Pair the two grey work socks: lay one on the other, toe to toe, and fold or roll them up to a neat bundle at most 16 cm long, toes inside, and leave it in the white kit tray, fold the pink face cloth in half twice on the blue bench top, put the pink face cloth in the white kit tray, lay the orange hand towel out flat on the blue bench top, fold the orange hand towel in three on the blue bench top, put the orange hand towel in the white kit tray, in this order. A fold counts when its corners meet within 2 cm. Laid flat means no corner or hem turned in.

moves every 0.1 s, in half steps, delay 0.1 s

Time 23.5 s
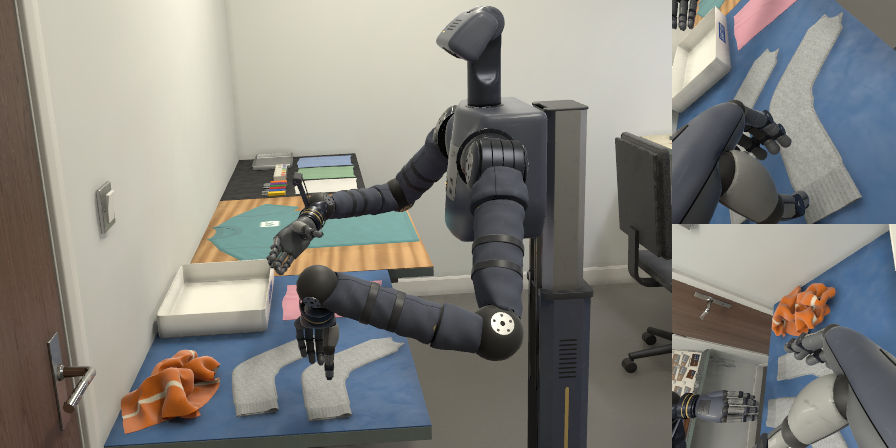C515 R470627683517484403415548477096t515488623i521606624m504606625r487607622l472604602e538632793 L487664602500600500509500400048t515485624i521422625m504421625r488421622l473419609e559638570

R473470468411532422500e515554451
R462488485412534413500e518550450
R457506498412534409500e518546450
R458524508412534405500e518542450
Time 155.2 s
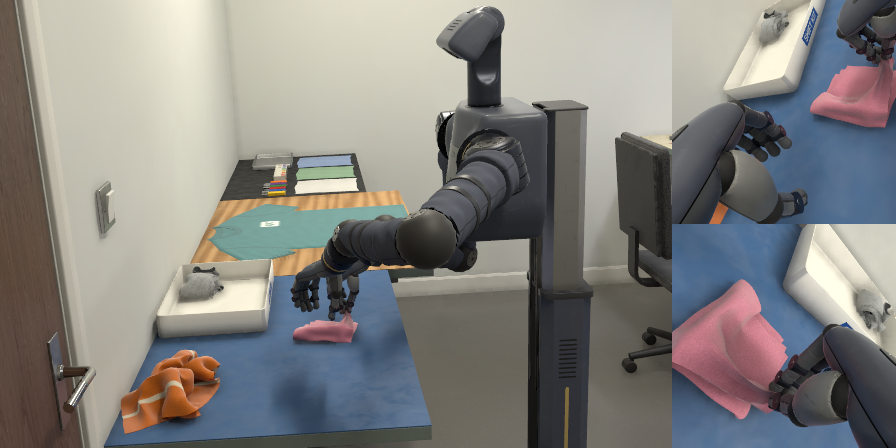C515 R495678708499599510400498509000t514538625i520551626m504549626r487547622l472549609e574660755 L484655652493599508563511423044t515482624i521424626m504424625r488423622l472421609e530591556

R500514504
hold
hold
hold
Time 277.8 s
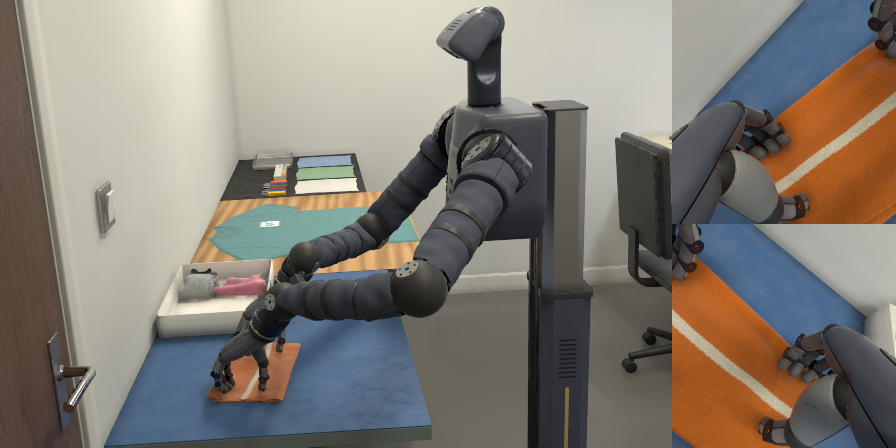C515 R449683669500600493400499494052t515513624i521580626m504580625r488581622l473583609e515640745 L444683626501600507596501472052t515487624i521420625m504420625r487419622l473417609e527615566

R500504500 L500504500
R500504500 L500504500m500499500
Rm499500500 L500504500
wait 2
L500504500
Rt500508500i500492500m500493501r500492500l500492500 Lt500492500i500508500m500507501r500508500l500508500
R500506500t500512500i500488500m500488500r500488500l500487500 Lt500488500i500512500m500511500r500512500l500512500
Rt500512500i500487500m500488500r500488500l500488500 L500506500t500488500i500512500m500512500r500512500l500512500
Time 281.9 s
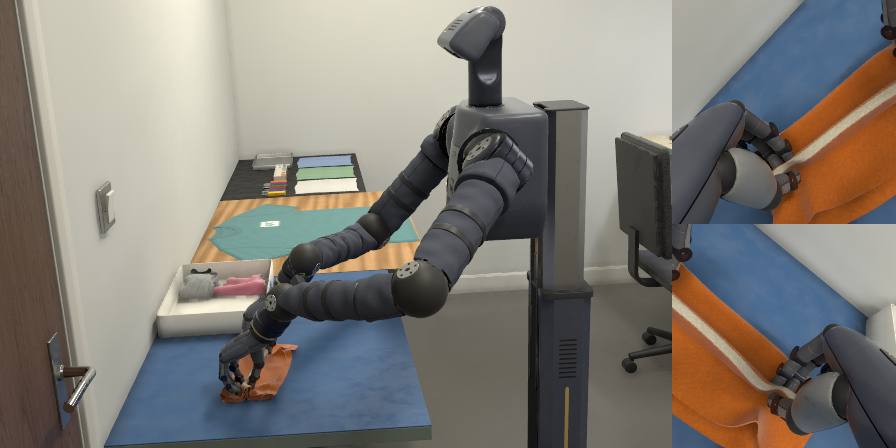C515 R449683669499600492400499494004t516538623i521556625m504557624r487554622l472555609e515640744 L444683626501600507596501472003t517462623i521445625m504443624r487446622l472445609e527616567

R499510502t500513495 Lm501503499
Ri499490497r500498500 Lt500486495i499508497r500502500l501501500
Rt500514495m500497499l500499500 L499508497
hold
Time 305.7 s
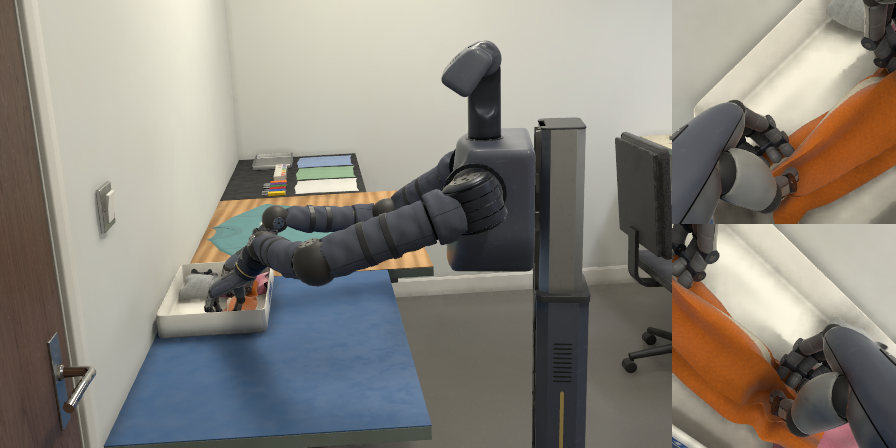C515 R427682757498600496401497484011t516540621i521567624m504565624r488565622l472567609e528641786 L424682717498600507598504480014t516463622i521435624m504433624r488435622l472433609e483624635

Rt499495502r500497500l500497500 Lr500502500l500502500
Rt499495502i500501500 Lt499503501m500501501r500503500l500502500
Rr500498500 Lt499503501
Rt499496501
R503504502501500503500t499494501i500501500m500501500r500501500l500501500 L503502499502500504500t500504501i500499500m500499500r500499500l500499501
R506502501502500508500t499490502i500502501m500504501r500505500l500505501 L507500500502500508500t500508501i500497500m500497500r500494500l500494501
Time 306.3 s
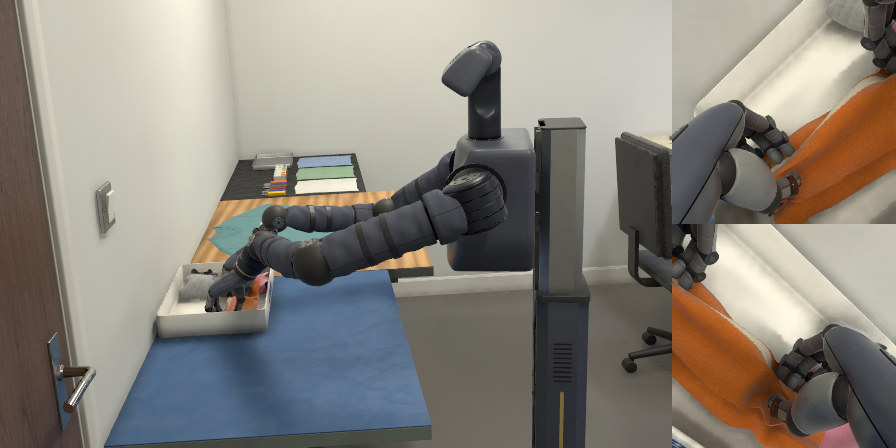C515 R427682757497600496401497484014t516537623i521567625m504564624r488562622l472564609e528642786 L424682717497600508598504480016t515466623i521434625m504434625r488438622l472436609e483624635

R507502500500500507500t499487502i500503501m500507501r500509500l500509500 L505500499502500508500t500511501i500495500m500495500r500491500l500491500
R504502500t499487502i500503501r500508500l500508500 Lt499511500r500492500l500492500
Rt500488501i500502500 Lt499510500m500497500
Rt500490501m500503500l500502500 Lt499508500l500498500
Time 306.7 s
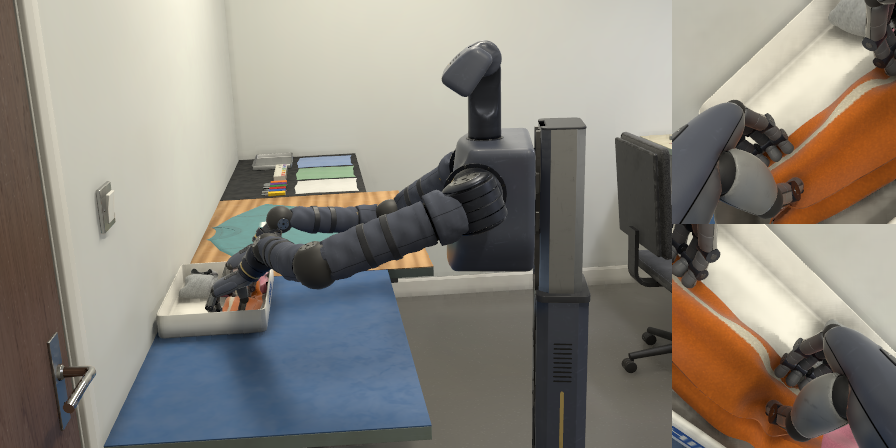C515 R428681757493600497402493484028t515527624i521571626m504570625r488571622l472573609e530643787 L425681717493599509598509480029t515474624i521430625m504430625r488430622l472427609e483625633

Rt500491500 L500502500t500507501
Rt500492501
Rt500493501m500502501 Lt500505501r500499500
Li500498501
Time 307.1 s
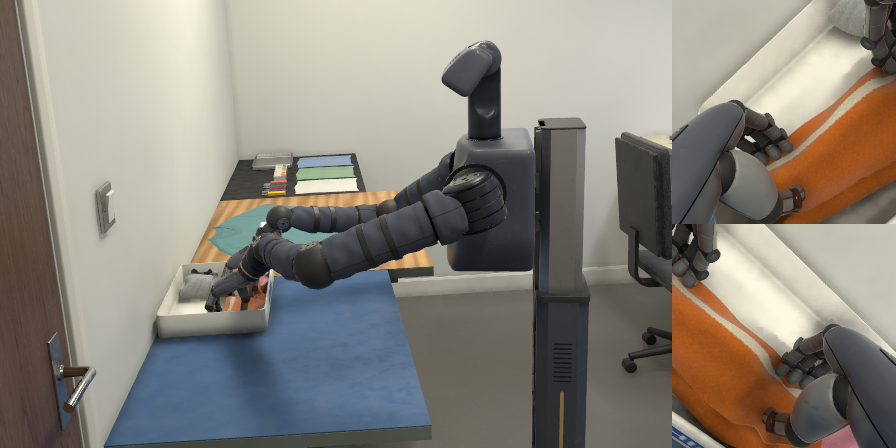C515 R428681757493600497402493484035t515521624i521571625m504571625r488572622l472574609e530643787 L425681717493599509598509480034t515479624i521430625m504429625r488429622l472426609e483624633

Rm500502501 L500504500l500501500
Lt500497500i500501500m500501500r500505500l500506500
Lt501491499i500504499m500502500
Rt500497500 Lt501490499i500505499m500503500r500505500
R500510500 L497506501t501493499i500503500r500503500l500502500
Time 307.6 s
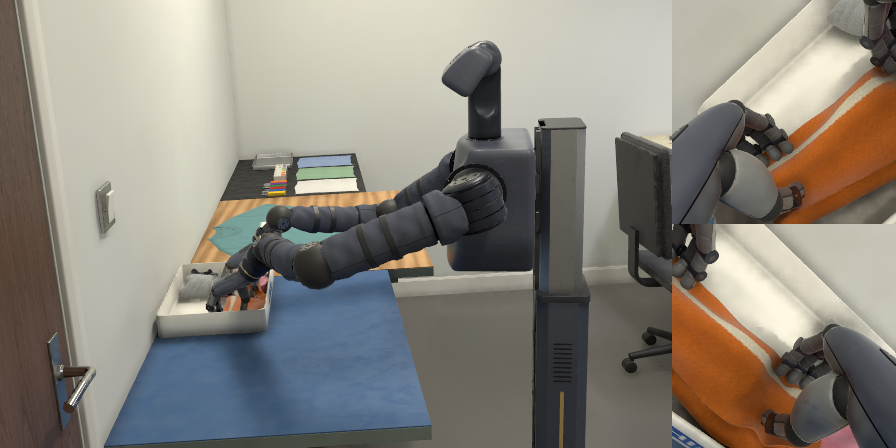C515 R428681757493600497402493484036t515521624i521571625m504572625r488572622l472574609e530643787 L425681717493599509598509480025t516472623i521432625m504431625r488433622l472432609e483625633

Rt499497500 L497506501t500498500r500503500l500502500
R500512500t499498501 L499508502t499501500m500501500r500503500l500503500
Rt500503500i500498500m500499500r500494500l500494500 Lt499502501m500501500r500503500l500503500
R500514500t500508499i500495499m500497499 L497510501t500503501
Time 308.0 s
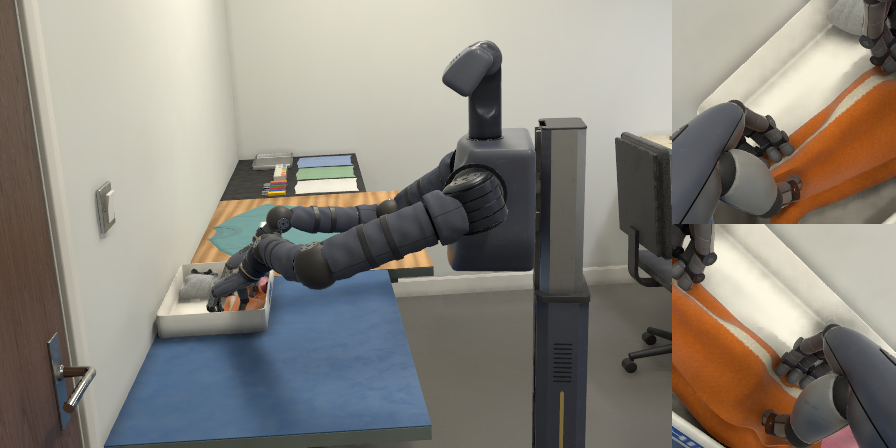C515 R428681757493600497402493484035t515521624i521571625m504572625r488571622l472573609e530643787 L425682717493599509598509480021t515469623i521434625m504433625r488436622l472434609e483625634

Rt501512498i500493499m500496499r500494500
Rt501509498i500495499l500497500 Lt500503501l500501500
Rt500503500i500498500r500497500l500498500
Rl500497500 Lr500501500
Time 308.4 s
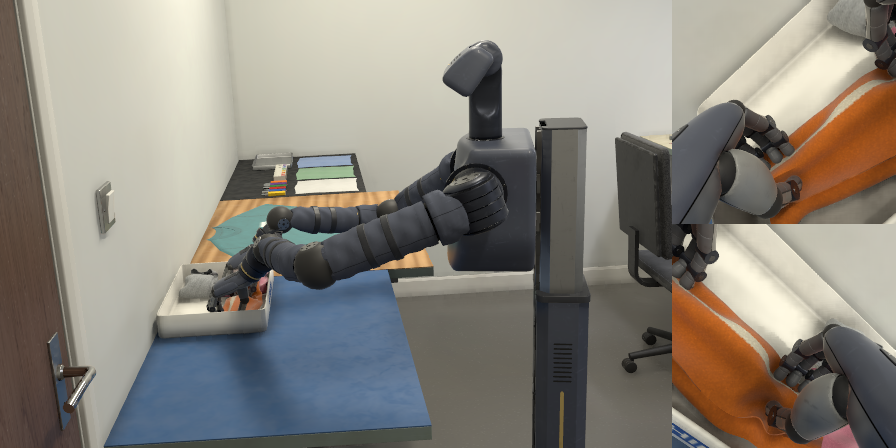C515 R428682757493600497402493484022t515529623i521566625m504567624r488565622l472567609e530643787 L425682717493599509598509480021t515470623i521434625m504433625r488437622l472436609e483625634

Rt500498501r500498500
Rm500499501r500498500 Lm500501500
R496512500t500504499i500497499m500498500l500499500 L497512501t500498500i500503500m500502500
R494514499501500503500t501510498i500493499m500496500r500498500 L495512501499500502500t501492498i500506499m500503499
R494514499t501513497i500492498m500496499l500499500 L493512500t501486496i500508498m500505499r500501500l501501500
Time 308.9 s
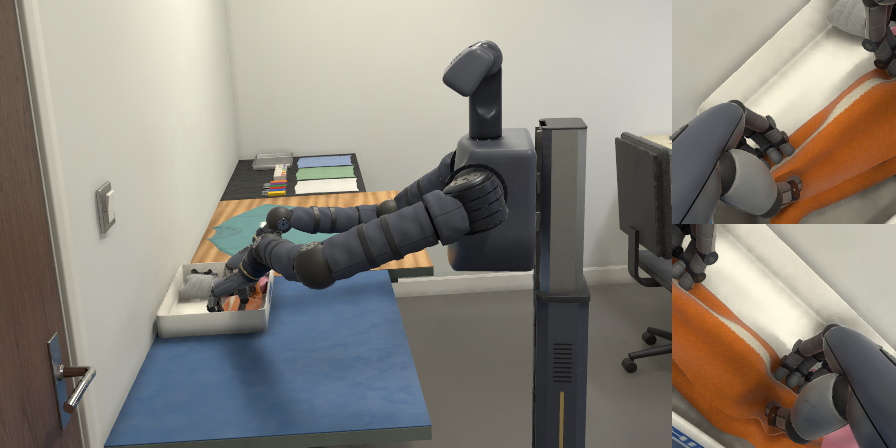C515 R427682757492600497402492484019t515531623i521564624m504565625r488563622l472564609e530643787 L425682717492599509598509480017t515468623i521436625m504435625r488438622l472436609e483625634

R493514500499500502500t501512497l500499500 L492512502501500503500i500507498r500502500l500502500
R493512500499500502500t500509498i500494499m500496499r500497500l500497500 L492510502501500503500m500504500
R494512499499500502500 L493510500t501493498i499506498r500502500l500502500
R494512499499500502500r500497500 L493512500501500503500
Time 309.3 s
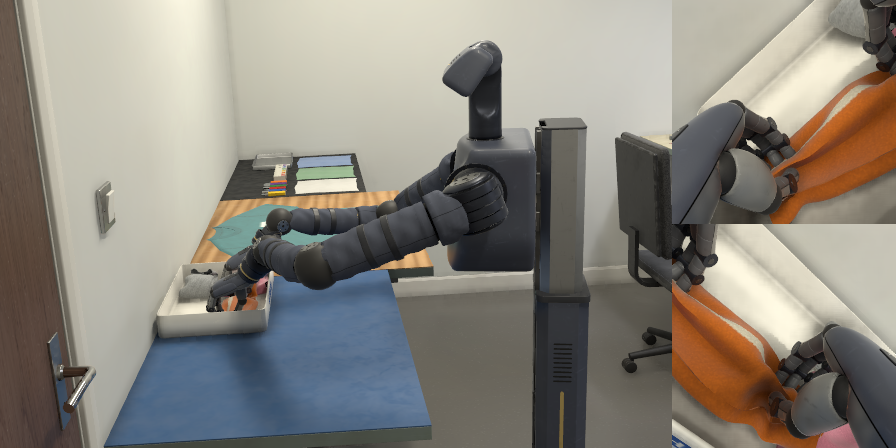C515 R426682756490599497402490484008t516538621i521559624m504562624r487560622l472562609e530643787 L424682718491599509597511480008t516462621i521439624m504438624r488440622l472438609e483625634

R493512500499500502500t500507498i500495498m500496499r500497499l501498500 L492512502t500492498m500503499
Ri500495499 L493512500i500506499r500501500l500501500
R496514500t500505499i500496499m500497500l500498500 Lt500492498
Rt500504499 Lt500493498l500501500
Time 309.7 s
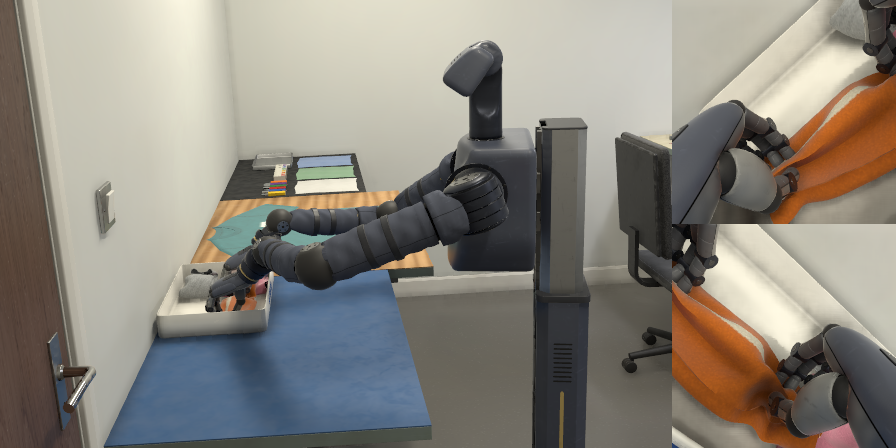C515 R426682756489599496402489484007t517538622i521559624m504561625r487558621l472559609e530643786 L423682718489599510597513480008t516462622i521439625m504438624r488441622l472440609e484626634

Rt499503500i500497499r500498500 Lt500495499i500505499r500502500l500501500
Rt499500501i500498500m500498500l500499500 Lt500498500i500503499m500502500l500501500
R497514501t500505499i500496499m500497499 Lt500493498i500506498m500504499l500501500
R496514500500500500500t500510497i499493498m500496499r500498500l500498500 L495514501500498500500t500491497i500507498
R496516500m500495499 L493514500t500490497m500504499l500501500
R494516499r500498500 L493514500500500500500
R494516499500502500500t500510497i500493498 Li499507498r500502500
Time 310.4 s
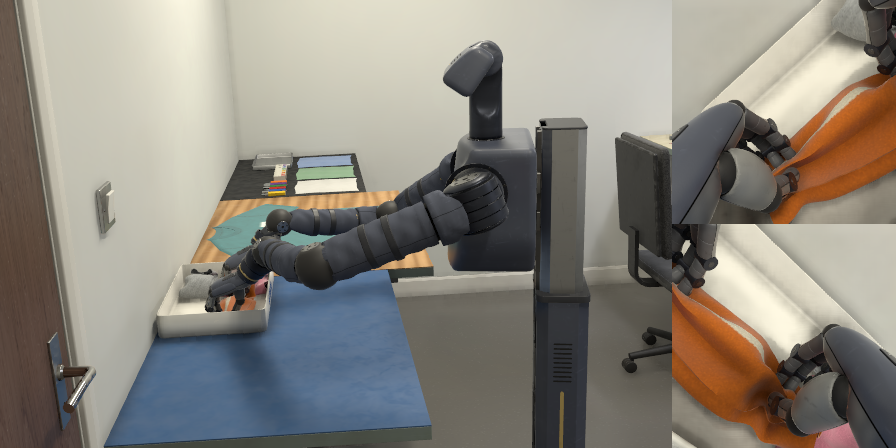C515 R425682756488599496402488484006t517538622i520558624m504560625r487556622l472557609e530643786 L422682718489599510597513480007t516461622i521440625m504439625r488442622l472441609e484626635

R493516500m501495498r500498500l500499500 L493514500t500490497i499508498m501504499l500501500
R496516500500500500500t500511496
Ri500492498 L494514499500498500500m500505498
Lt500489496i500508497r500502499l500501500
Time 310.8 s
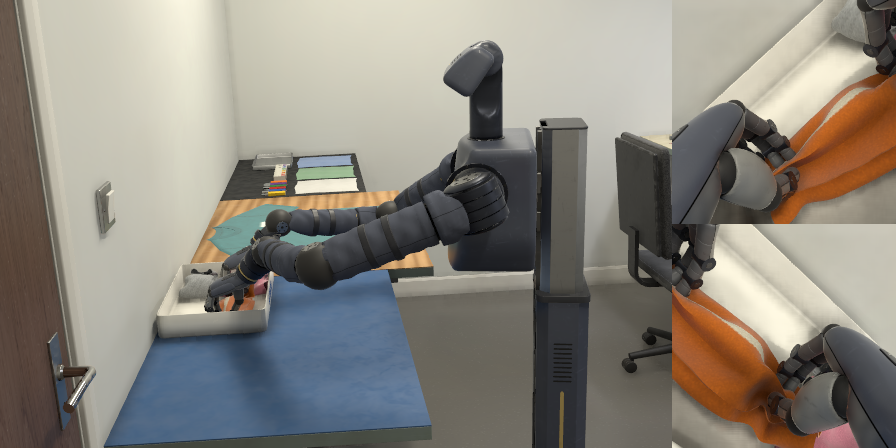C515 R424682756487599496402487484006t517538622i521558625m504559625r487555622l472556609e530644786 L422682718488599510597514480006t516461622i520440625m504440625r487443622l472442609e484626635

L497514498498500499500
Rt500512496m500495498r500498499l500499500
hold
Li500509497
Rm500495498
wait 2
R495504501 L496500500
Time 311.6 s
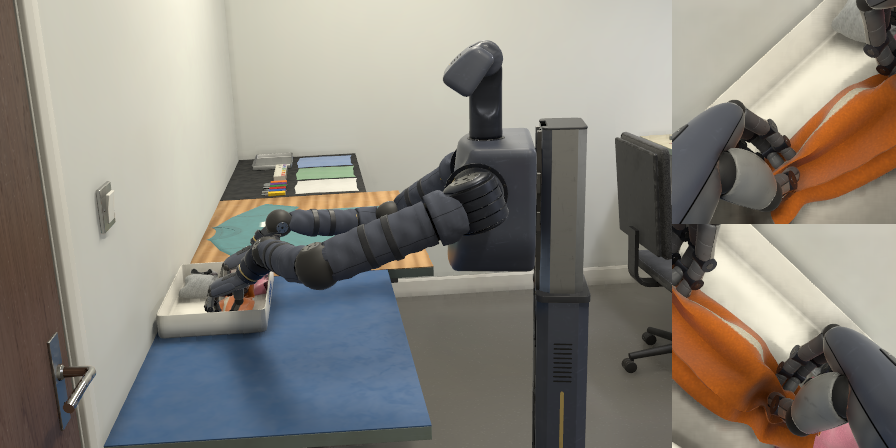C515 R424682756487599496402487484005t517538623i521557625m504559625r487554622l472555609e530644786 L422682718488599510597514480006t517461622i521440625m503440625r487444622l472443609e484626635

R490490501 L494484499
R487476499 L494472499t500490497
R489464498t500512496i499492497 L498464499m501504499
R493462500m500496499r500499500l501499500 L501462498
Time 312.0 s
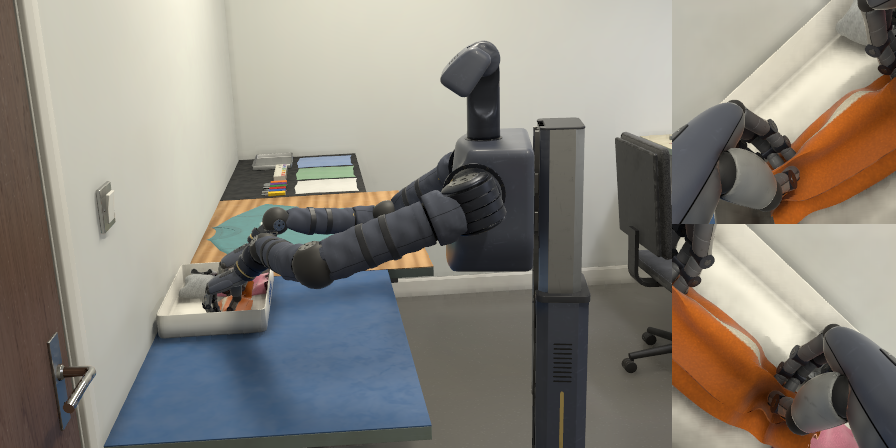C515 R422678756488599496402488484003t517540622i521557625m504558625r487554621l472555609e527641785 L421678718488599510597513480004t517460622i521440625m503441624r487444622l472443609e483623634

R493468500 L500466500r500502500
R493480500i500491497m500496499r500498500 L499480502t500490496l500501500
Rl500499500 Lm500504498
Rt500512496
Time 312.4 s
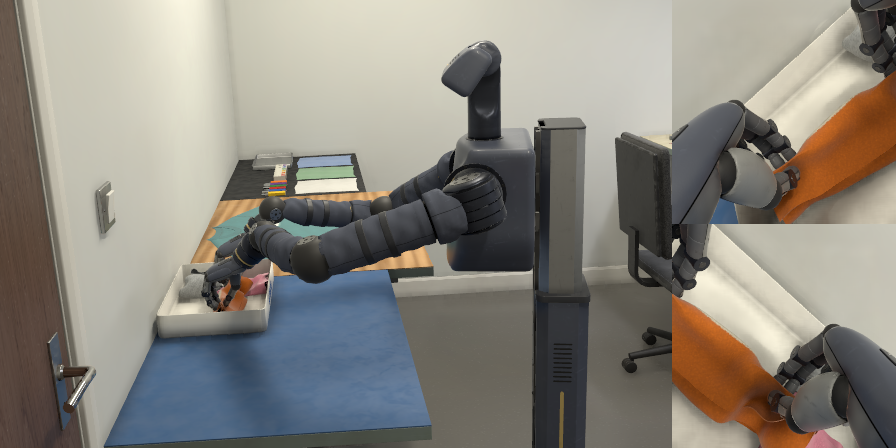C515 R421673756488599496402488484002t517540623i520557625m504557625r487553622l473554609e526639785 L421672718488599510597513480004t517460622i521440625m504441625r487444622l472443609e482621633

hold
Rm501496499
Ri500490497
Rr501498500l500499500
R497488501m500495498 L497488498
R493470500497500501500t499513495i499490496 L492472498
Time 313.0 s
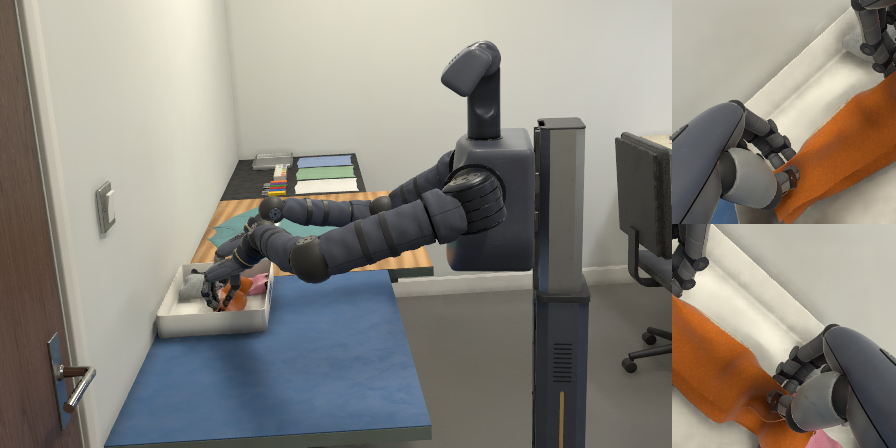C515 R421672757488599496402488484002t518539623i522557626m504556625r488552622l472553609e526639785 L421671718488599510597513480004t517460622i521440625m504441625r487445622l472444609e482621633

R486456501 L490458497502498501500
R483450502497498501500 L486452496
R477448500499498502500 L479452497499498502500e492466502
R470452499499500502500 L473454498e492468509
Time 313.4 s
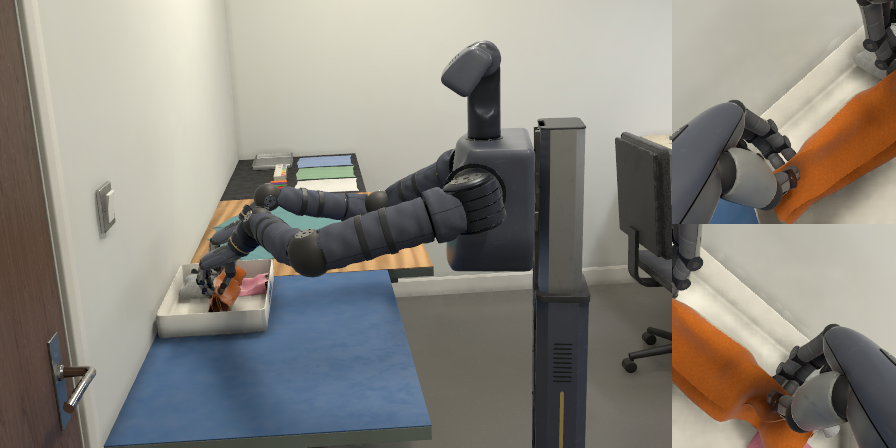C515 R417661757487599494402486484002t518539623i521557625m504555625r488551622l472553609e522634785 L417662717487599510597514481004t517460622i521440625m504441625r487445622l472444609e480616633

R469460498 L470458499e496476511
R469466501 L470466499
R479478500 L479478500
hold
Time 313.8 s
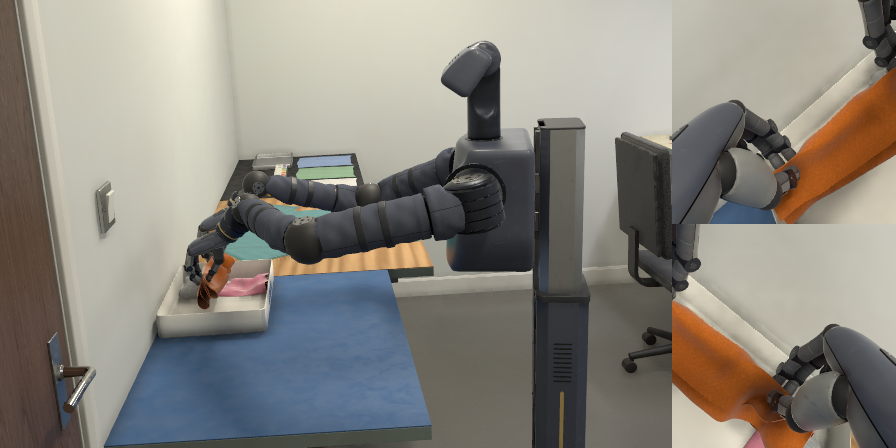C515 R410654757487599494402486484002t518539623i521557625m504555625r488551622l472553609e516628781 L411654717487599510597514482004t517460622i521440625m504441625r487445622l472444609e480611636

hold
L500500500
hold
hold
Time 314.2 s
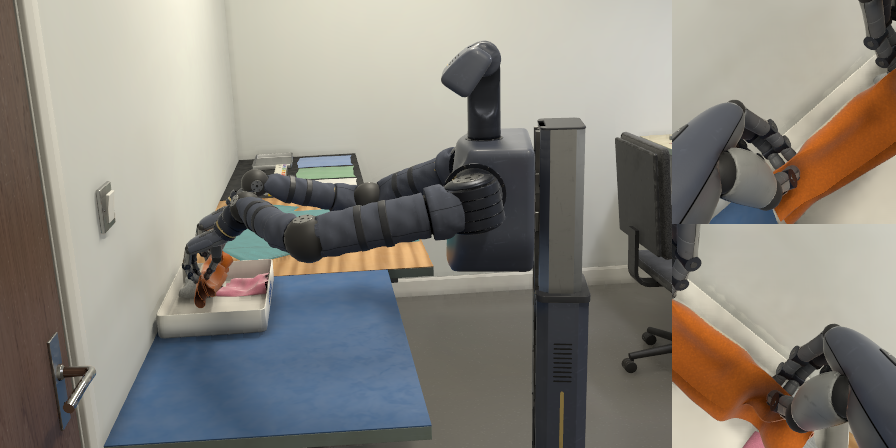C515 R410654757487599494402486484002t518539623i521557625m504555625r488551622l472553609e516628781 L411654717487599510597514482004t517460622i521440625m504441625r487445622l472444609e480611636

R489496498501500498500 L491496499499500497500
R473490498500500496500 L477492500500500493500
R478500499502500489500 L478502501499500490500
R496526500504500486500 L496526500497500485500
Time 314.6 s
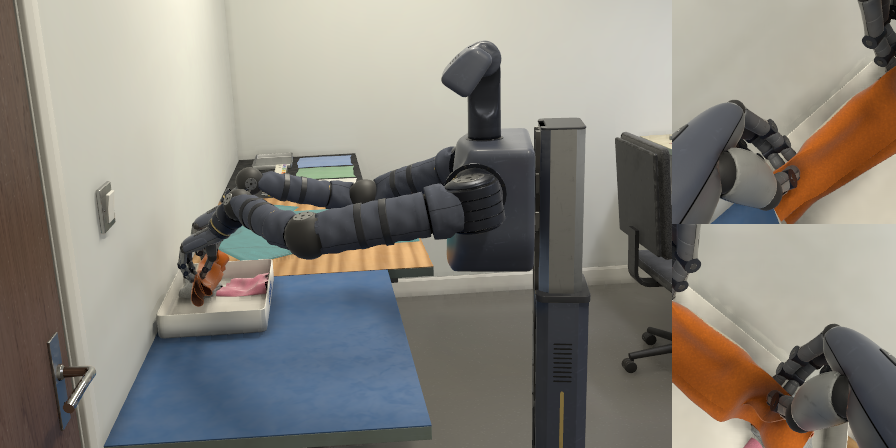C515 R407654756491599495402490484002t518539623i521557625m504555625r488551622l472553609e512624776 L408654717492599509598510481004t517460622i521440625m504441625r487445622l472444609e480610640

R514540499503500483500 L514538499497500482500
R527540502503500479500 L527540502495500481500
R532536500504500477500 L533536503494500478500
R535532500504500477500 L536532502495500476500
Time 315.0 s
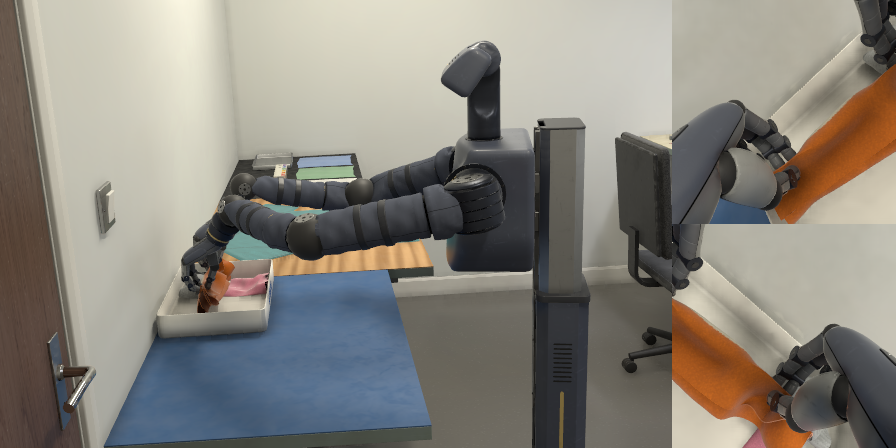C515 R412662757506600497402506484002t518539623i521557625m504555625r488551622l472553609e511624774 L413662717507600506598494481004t517460622i521440625m504441625r487445622l472444609e481613644

R537530501504500477500 L537532501497500477500
R535532500503500479500 L535534500496498479500
R531534499503500483500 L531534502497500482500
R526534499502500485500 L527532502497500485500
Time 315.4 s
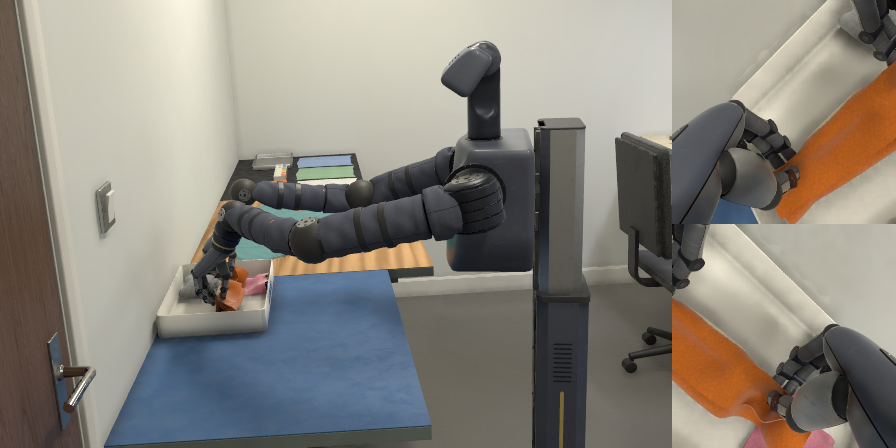C515 R420670757522598500404521484002t518539623i521557625m504555625r488551622l472553609e511626774 L421670717523597503596478482004t517460622i521440625m504441625r487445622l472444609e482616646

R523532500504500486500i499490497 L523532500496500486500
R522532499503500488500 L521532500497500489500
R519530499502500489500 L518530501499500490500
R518528501502500489500t499514495r500499500l500499500 L518528501499500490500e503506506
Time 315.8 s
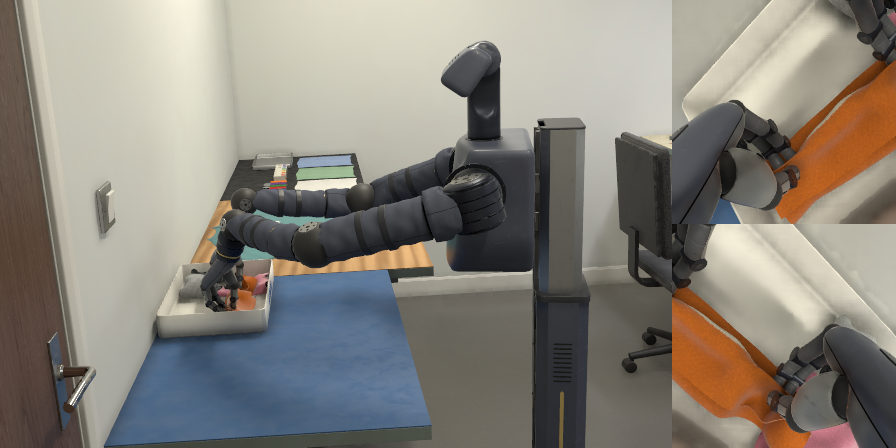C515 R425677757531595502406531484002t517539623i520556626m504555625r488551622l472553609e511628773 L426677717532595502593469483004t518460622i521440625m504442625r487445622l472444609e483619648

R513522501 L513520501498500492500
Ri500490496 L505508499
R502502501501500498500i500489496m500495498r500499499
hold
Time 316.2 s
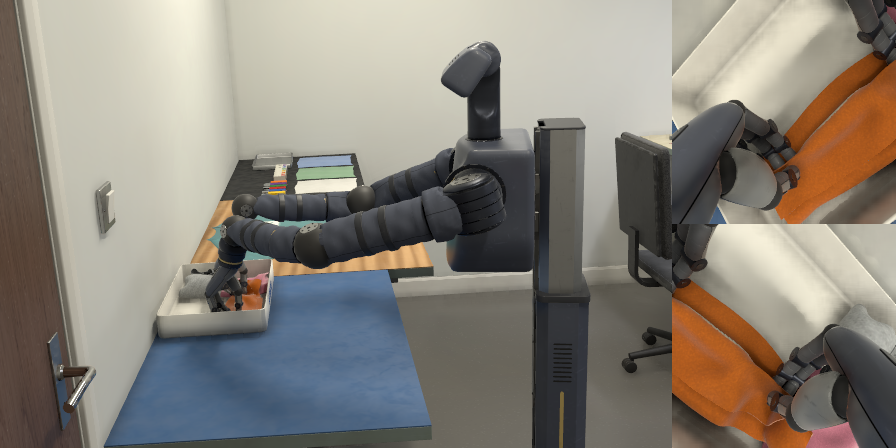C515 R427679757534594502407534485002t517539624i521556626m504555625r488551622l472552609e511628772 L428679718535594501592465483003t517460622i521440625m504442625r487445622l472444609e483619649

R500500500
Rt499515494r500499500
R500494500498500503500 L500494500500500504500
R502478501497500510500 L501478498501500510500
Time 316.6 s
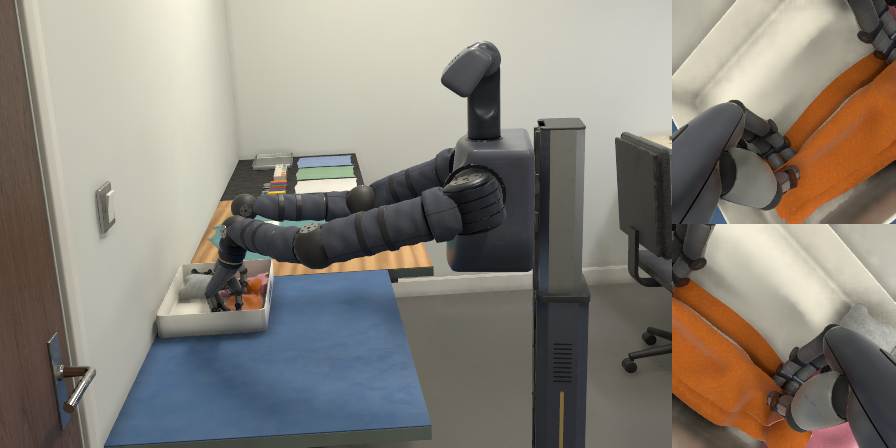C515 R427679757533594502407533484002t518539624i521556626m504554625r487551622l472552609e512629773 L428679718534594501593467483003t518460622i521440625m504442625r487445622l472444609e483619648

R503464502497500517500 L502464497504500516500
R503454502497500521500e529510545 L503454499505500524500
R502454501497500526500e533510547 L501452498504500528500
R499454502493500531500 L499454497505500531500
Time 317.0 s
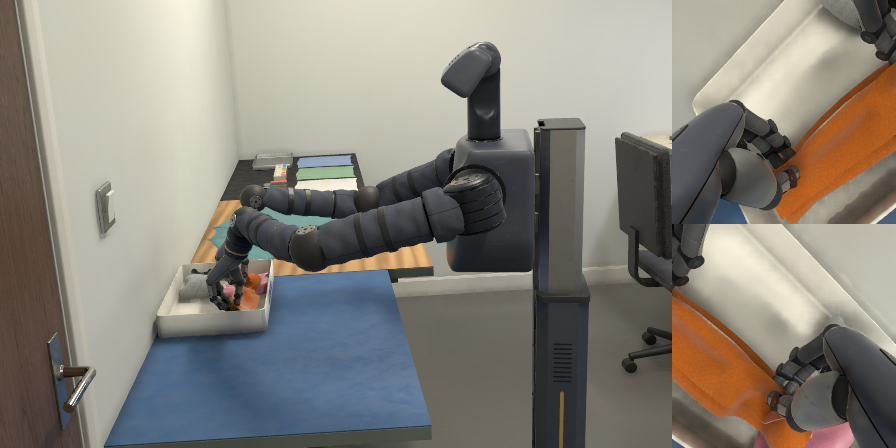C515 R427671757521598500403520484001t518539623i521556626m504554625r487550622l472552609e516630779 L428671717520598503596481482003t518459622i521440625m504442625r487445622l472444609e482618641

R497458501491500534500 L498458499507500532500
R497464501493500535500 L498464499508502535500
R496466502495500536500 L497468498507502536500e498494468
R495470501493500535500 L494470499507500536500e499494474
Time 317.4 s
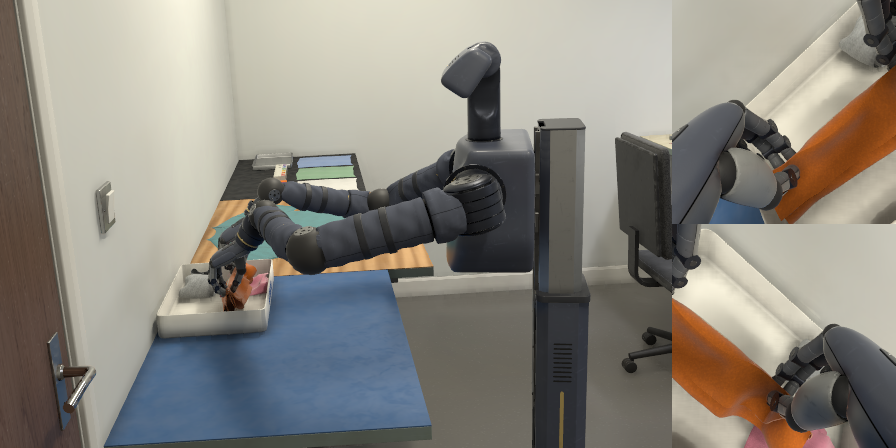C515 R425662757491599495402490484001t518539623i521556626m504555625r487550622l472552609e526636789 L426662717491599508598510481003t518459622i521440625m504442625r487445622l472444609e480616631

R491474499493500535500 L491472499508500535500
R488478500493500535500 L488478497508500535500
R486482501495500536500 L485482498507500536500
R483484502495502536500 L483486497507500536500
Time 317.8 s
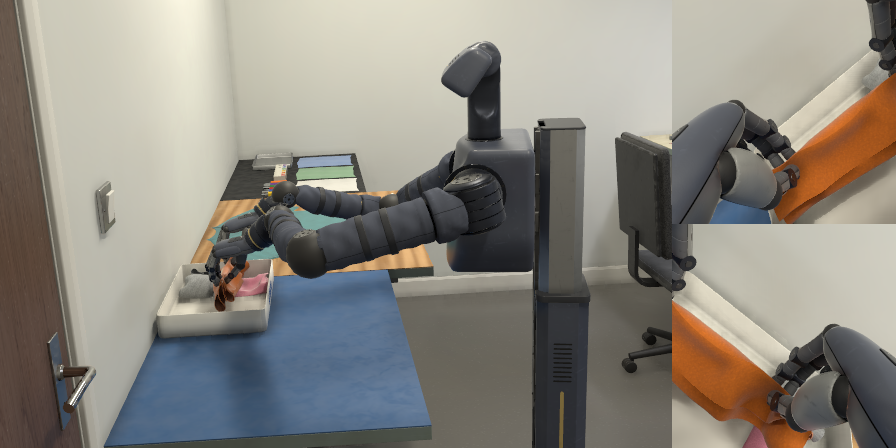C515 R421656757464593491408463485001t518540623i521557626m504555625r487550622l472552609e534641792 L422656717464592514591538482003t518459622i521440625m504442625r487445622l472444609e481618627

R482486499493500535500 L482488499508500535500
R482488499493500535500 L482488499508500535500e504516498
R484490500494500534500 L482490499506500534500e504512498
R486492501495500527500 L487492499505500526500
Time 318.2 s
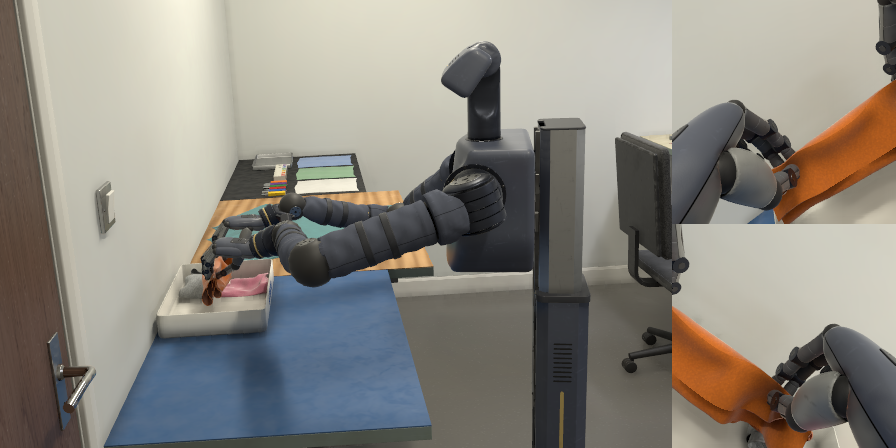C515 R417653757444582487419442487001t518540623i521557626m504555625r487550622l472552609e537646791 L418653717444581518580558485003t518459622i521440625m504442625r487445622l472444609e482620625

R490494501498500520500t499514495 L491494499503500518500
hold
L498498499501500503500
Rr500499500l500499500
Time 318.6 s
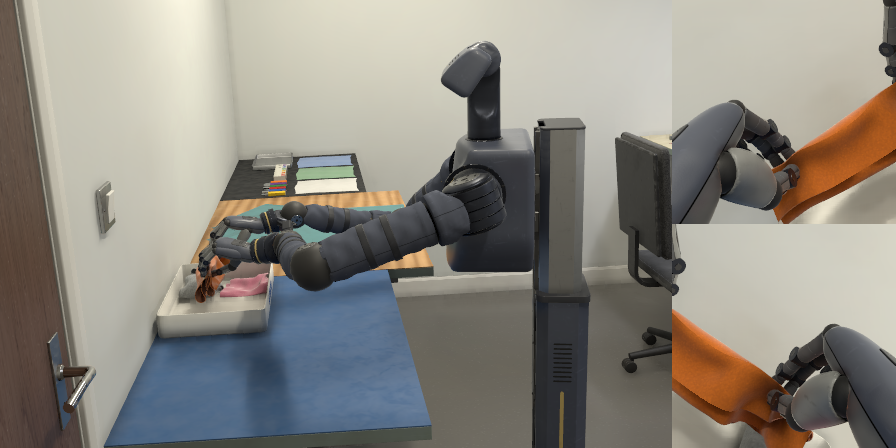C515 R415652757435574486427433488001t518540623i521557626m504555625r487550622l472552609e539649789 L416652717435574519573567486003t518459622i521440625m504442625r487445622l472444609e482623625

hold
hold
R498516499 L500518500499498497500
R498534499500500496500 L500534500500498496500
R501542498501502491500 L503540499500500493500
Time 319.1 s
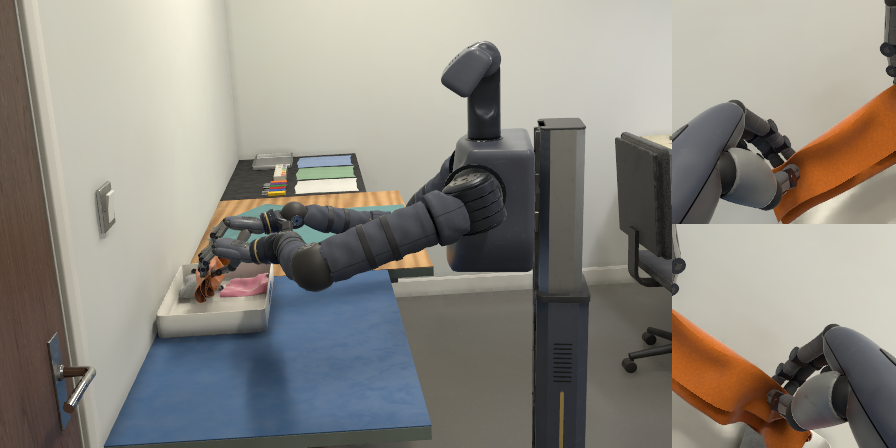C515 R415654757435575486426434488001t518540623i521557626m504555625r487550622l472551609e539650789 L416654717436575519574566486003t518459622i521440625m504442625r487445622l472444609e483624626

R504540498502502489500 L504540500498500487500
R510534499502500485500 L509534501497500482500e500500504
R513528501503500479500 L513528501496500479500e497494505
R515524502505500475500 L518524501495500476500e496492502
